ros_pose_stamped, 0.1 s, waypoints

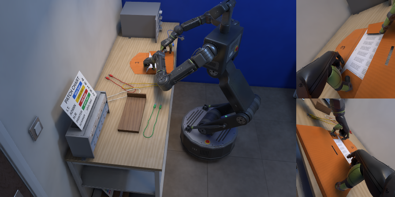R 508 -6 45, 8 16 -98, 43 88 18, 64, tips 17 -5 123, 15 104 124, 6 44 74, -10 40 66, -22 39 59. L 516 206 14, 9 -4 -100, -100 2 -9, 28, tips 16 -17 107, 16 -76 108, 6 -44 74, -10 -41 66, -22 -39 60. Base. Camera -576 1599 1351, 45 -56 -69, -80 -60 -4
right_pose: {position: {x: 0.5085, y: -0.0065, z: 0.0451}, orientation: {x: 0.224, y: 0.971, z: 0.086, w: 0.021}}
right_gripper: {position: 0.0639}
right_thumb: {thumb_x: 0.0174, thumb_y: -0.0050, thumb_z: 0.1234}
right_index: {index_x: 0.0147, index_y: 0.1041, index_z: 0.1241}
right_middle: {middle_x: 0.0064, middle_y: 0.0439, middle_z: 0.0745}
right_ring: {ring_x: -0.0095, ring_y: 0.0400, ring_z: 0.0661}
right_little: {little_x: -0.0215, little_y: 0.0394, little_z: 0.0593}
left_pose: {position: {x: 0.5160, y: 0.2062, z: 0.0138}, orientation: {x: -0.700, y: 0.712, z: -0.045, w: 0.020}}
left_gripper: {position: 0.0277}
left_thumb: {thumb_x: 0.0159, thumb_y: -0.0173, thumb_z: 0.1066}
left_index: {index_x: 0.0163, index_y: -0.0764, index_z: 0.1080}
left_middle: {middle_x: 0.0063, middle_y: -0.0436, middle_z: 0.0743}
left_ring: {ring_x: -0.0099, ring_y: -0.0406, ring_z: 0.0662}
left_little: {little_x: -0.0218, little_y: -0.0390, little_z: 0.0597}
base: {forward: 0.0000, left: 0.0000, turn_left: 0.000}

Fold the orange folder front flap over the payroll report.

right_pose: {position: {x: 0.4925, y: -0.0185, z: 0.0451}, orientation: {x: 0.178, y: 0.982, z: 0.065, w: 0.012}}
right_gripper: {position: 0.0657}
right_thumb: {thumb_x: 0.0185, thumb_y: -0.0064, thumb_z: 0.1232}
right_index: {index_x: 0.0147, index_y: 0.1042, index_z: 0.1241}
right_middle: {middle_x: 0.0064, middle_y: 0.0439, middle_z: 0.0746}
right_ring: {ring_x: -0.0096, ring_y: 0.0402, ring_z: 0.0658}
right_little: {little_x: -0.0214, little_y: 0.0394, little_z: 0.0594}
left_pose: {position: {x: 0.5152, y: 0.2083, z: 0.0037}, orientation: {x: -0.696, y: 0.716, z: -0.045, w: 0.021}}
left_gripper: {position: 0.0296}
left_thumb: {thumb_x: 0.0162, thumb_y: -0.0154, thumb_z: 0.1073}
left_index: {index_x: 0.0163, index_y: -0.0766, index_z: 0.1080}
left_middle: {middle_x: 0.0066, middle_y: -0.0435, middle_z: 0.0739}
left_ring: {ring_x: -0.0101, ring_y: -0.0408, ring_z: 0.0658}
left_little: {little_x: -0.0213, little_y: -0.0383, little_z: 0.0597}
base: {forward: 0.0002, left: -0.0006, turn_left: -0.001}
